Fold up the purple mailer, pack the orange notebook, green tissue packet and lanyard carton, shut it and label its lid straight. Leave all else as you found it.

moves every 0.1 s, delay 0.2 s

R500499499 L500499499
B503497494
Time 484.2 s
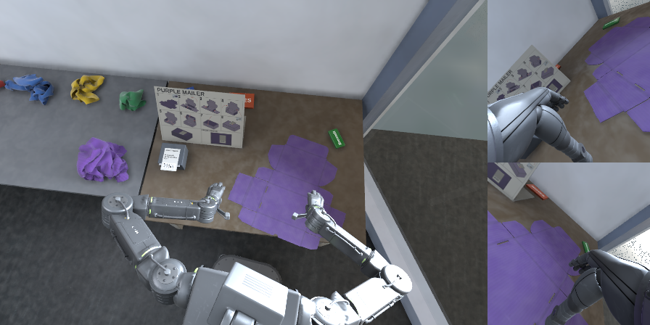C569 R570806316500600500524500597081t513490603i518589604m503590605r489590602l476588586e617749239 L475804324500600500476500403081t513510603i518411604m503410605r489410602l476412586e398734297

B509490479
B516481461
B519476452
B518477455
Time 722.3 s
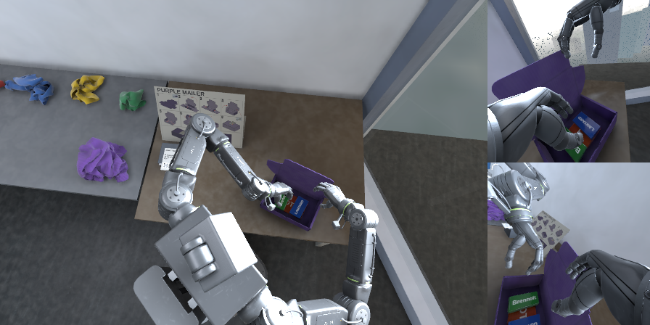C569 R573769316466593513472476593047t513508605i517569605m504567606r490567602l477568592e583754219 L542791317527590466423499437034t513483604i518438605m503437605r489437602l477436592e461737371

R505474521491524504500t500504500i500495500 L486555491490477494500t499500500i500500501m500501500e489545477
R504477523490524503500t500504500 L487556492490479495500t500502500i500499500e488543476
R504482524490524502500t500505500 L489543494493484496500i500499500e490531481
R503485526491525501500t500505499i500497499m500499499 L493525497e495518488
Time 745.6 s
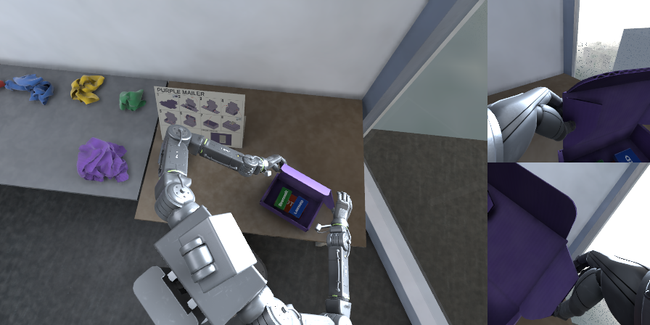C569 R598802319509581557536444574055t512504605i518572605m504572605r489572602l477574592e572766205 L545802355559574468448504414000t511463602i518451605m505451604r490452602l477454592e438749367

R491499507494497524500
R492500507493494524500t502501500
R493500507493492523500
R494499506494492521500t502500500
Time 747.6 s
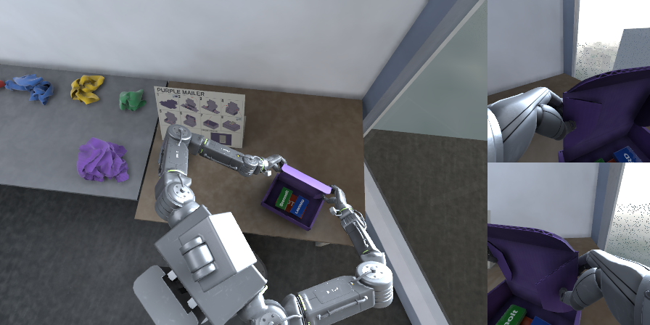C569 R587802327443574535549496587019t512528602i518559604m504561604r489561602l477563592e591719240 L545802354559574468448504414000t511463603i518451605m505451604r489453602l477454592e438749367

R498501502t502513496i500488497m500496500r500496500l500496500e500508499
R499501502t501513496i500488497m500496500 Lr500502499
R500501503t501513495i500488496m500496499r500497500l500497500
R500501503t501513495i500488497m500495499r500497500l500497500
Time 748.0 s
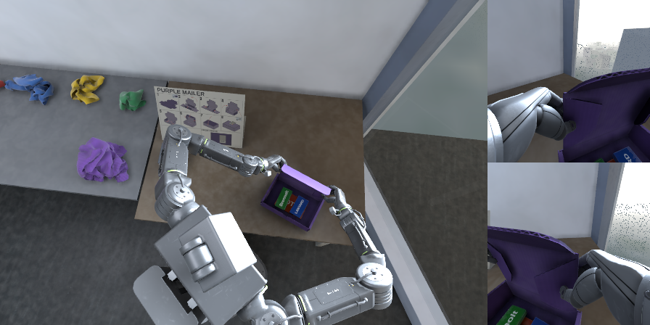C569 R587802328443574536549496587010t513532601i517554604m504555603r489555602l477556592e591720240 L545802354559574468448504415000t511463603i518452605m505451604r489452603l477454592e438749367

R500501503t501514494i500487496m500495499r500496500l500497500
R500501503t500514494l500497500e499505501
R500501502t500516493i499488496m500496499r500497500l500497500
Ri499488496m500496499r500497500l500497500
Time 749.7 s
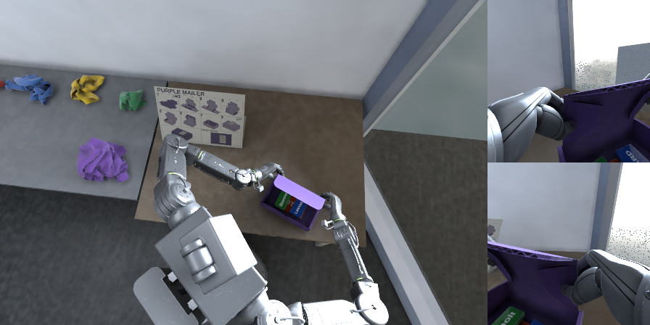C569 R583804322453571552546469583001t511534602i516547604m503548603r490548603l477547592e590739220 L541804347569571485451531419000t511463602i518452605m505451604r489452602l477454592e433757361

R488522479522501486500 L488523479522500487500
R489523481522501487500m501494497 L489524481522500487500t501480490i499512495
R490524484521501487500 L490525483521501488500
R492523486519500488500t501518492i501491497m501495498r500495498 L492524486520501489500t500484493i500508497m499508496r501502500
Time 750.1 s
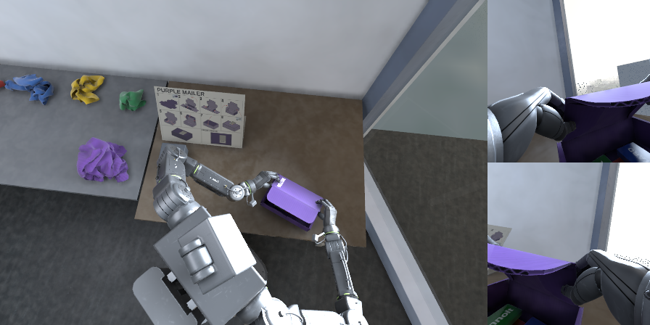C569 R579808316463563568540445573001t511534603i516546604m503548603r490548603l477547592e581755208 L537809341578562501457556429000t511464603i518452605m505451604r489451603l477454592e430765354

R496517490513499490500t500513494i501494498m500497498 L494518491515502494500t500494498i500503499m500503499r500501500
R500510493507499492500t500509496i500497499m500498499r500497499 L496510496510503499500t500500499i500499500m501500500r500500499
R503504496502499493500t500503499i500499500m500499500r500499500 L497504500507504503500t500500499i500498500m501499500r500499499l500498500
R505502496499499494500t500501500i499501500m500501500r501500500l500501500 L498500502505504505500t500499499i499500500m500501500r500501500l500499500
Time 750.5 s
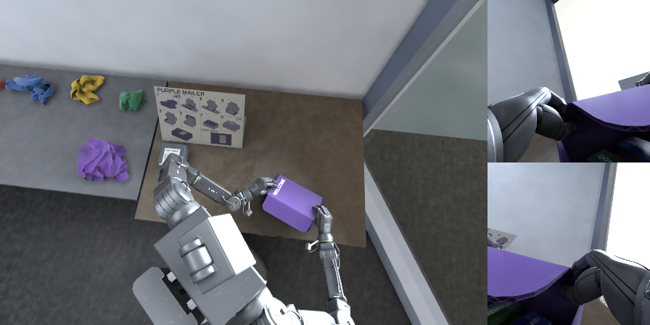C569 R577814313469554578533429562001t510533603i517545604m504548603r489549603l477547592e574764207 L535814338584553511463572441001t511465603i518453605m504451605r489450603l477454592e432771347

R506501496498499493500t500499500i499501500m500501500r501501500l500502500 L497498502506503506500t500498500i500501500m499501500r500499500l500499500
R506501495497499492500t500501499i499499499m500500499r500500499l500501500 L496498502507502506500t501500499i500498499m500498499r500497500l500496500
R506500495497499490500t500502499i500499499m500500499r500500499l500501500 L495499502508501507500t502507500i500493499m499493499r500492500l500490500
R506500495497500488500t500501499i500500499m500501499r500503500l500503500 L493499503509500508500t502504500i500497500m499496499r500497500l500493500
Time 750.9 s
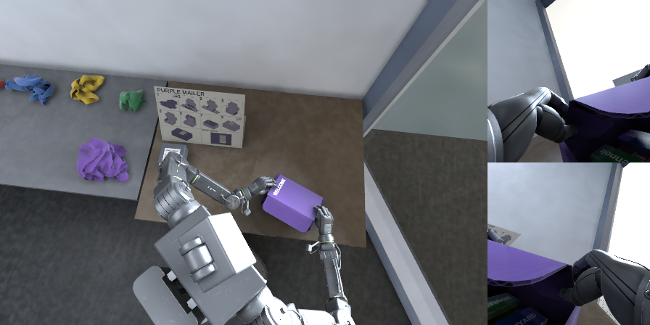C569 R579815312473555579526425561008t510529604i516549605m504550604r490551603l477548592e575764207 L535815338582556512457574448008t510469604i518449605m505448606r489450602l477453592e431770348

R506499495497501487500t501493500i500506499m500508500r500509500l498511500 L492499503510499508500t502510500i500493500m499493500r500494500l500492500
R507498494497502487500t502494500i501504500m500505501r500506500l499508500 L492498504509498509500t501507501i500497501m499497501l500494500e496493505
R511494494494505489500t503489501i501510500m500510501r500508500l500510500 L490494507507495511500t501509501i500493501m499494501r500492500l500491500e494491506
R515489494491509491500t502495501i502507500m500504501r500504500 L488488511503491513500t500504500i500498500m500498500r500496500l500495500e492489508
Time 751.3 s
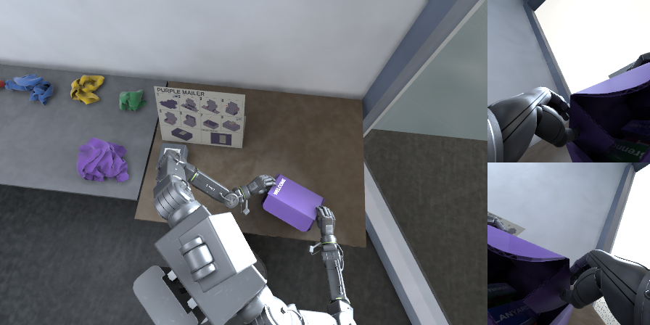C569 R581815310480561577517425564017t510526603i516555604m504555604r490555603l476555592e575762205 L533815340578561518451575455022t512477604i518443605m504441605r489443602l477443592e429769350

R519483494487512493500t501491501i502512500m500508501r500508500l501509500 L485483514501488515500t500507500i500493500m500494500r500493500l500493500
R521478494485513493500t500497500i502507500m500502500r500503499l501504500 L484478516498486516500t500502500i500499499m500499500r500499500l500499500
R521472495483513494500t500493500i502510499m500507500r500507499l501507500 L484473518497486518500t500506500i500494500m500495500r501494500l500495500
R521469496482512494500t500492500i500505500m500507500r500507500l500507500 L485470518496487518500t500507500i500494500m500494500r501493500l500494500
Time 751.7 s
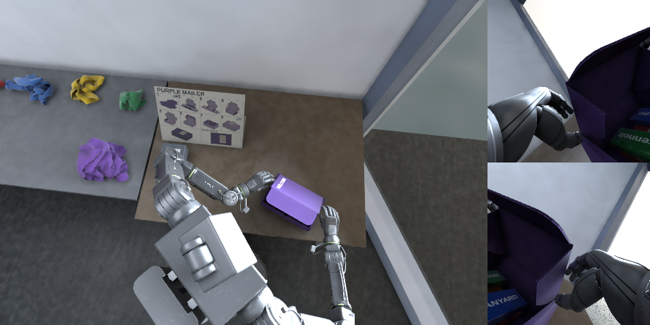C569 R587812309493570571516430570036t512517605i518567605m503563605r490563603l477564592e575761200 L529812343566570527445570454036t512484604i518436606m504436605r489436603l477434592e427766352

R516475497486509496500i499501500 L489476513497491514500m500494500l500494500
R510484497i499497501l500503500 L493485507498495509500
R504493498496503499500 Ll500499500
Ll500499500
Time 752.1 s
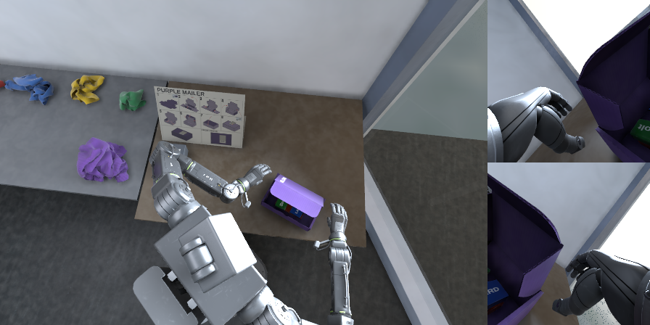C569 R593804307505581558521442579050t512509605i518573605m503570605r490570602l477572592e572762194 L524804349550581532441558444048t512491604i518430605m503430605r490429603l477428592e424760355

hold
hold
hold
hold
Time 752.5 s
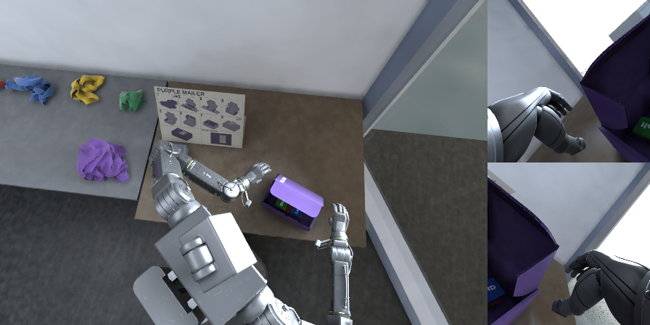C569 R594803307506582556523444580050t512508605i518570605m503571605r490570602l477572592e571763193 L524803349547582532440556443050t512492604i518430605m503430605r490429603l477427592e424759356

hold
R499477501497499500500 L509488506499506505500
R498455503493498499500t500497500i500503500m500503500r500503500l500503500 L520477514498511510500t500502500i500498500m500498500r500499500l500499500
R491437508488497499500t500492500i500508500m500508500r500509500l500506498 L531471521498516514500e518471526
R480434514485497498500t500498500i500502500m500502500r500503500l500502500 L537473524497517516500t500502500i500498500m500498500r500498500l500498500e526470527
R466440519486497498500t500494500i500505500m500505500r500505500l500505498 L541478523497518517500t500503500i500497500m500497500r500496500
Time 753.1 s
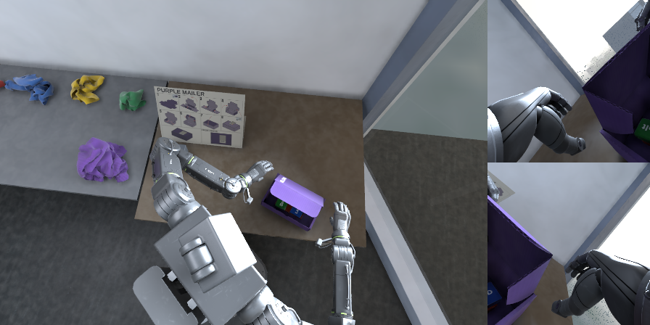C569 R594796307506584553522447582053t512507605i518572605m503572605r490572603l477574592e572761193 L527800351544585528433552446051t512493604i518429605m503429605r490428603l477426592e425757358

R454449522491498497500t500497500 L543482522496518517500r500497500l500498500
R444460524497500497500t500491500i500509500m500509500r500509500l499507497 L543487518495519517500t500505500i500495500m500495500r500495500l500496499
R439470525503502497500t500489499i499509500m500512500r500511500l499509496 L543491515494519516500t500502500i500498500m500498500r500498500l500498499
R437485525507503497500i500508499r500510499 L542496511494520515500t500506500i500495500m500494500r500495500l500495498
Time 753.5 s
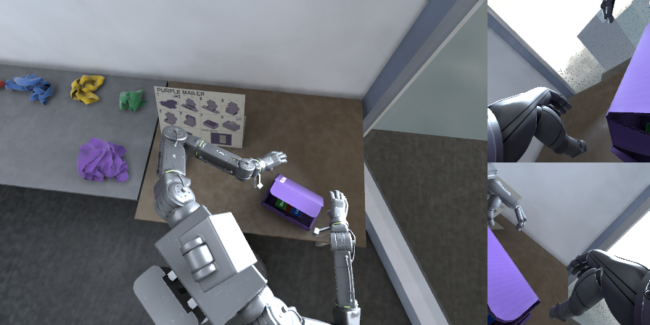C569 R584778313506591541518458589066t512500605i518578606m503579605r490579603l477580590e577758199 L540794358532593518416537459057t512496604i518426605m503426605r490425603l477424591e434749366

R440498523509503497500i500505499 L541501509493521513500t500503500i500498500m500498500r500498500l500498499
R455503516507503498500 L539506505493522511500t500506500i500494500m500494500r500494500l500495498
R473503509 L536509501492522509500t500502500i500497500m500498500r500497499l500498499
L533513497492522507500t500506500i500494500m500494500r500494499l500495498
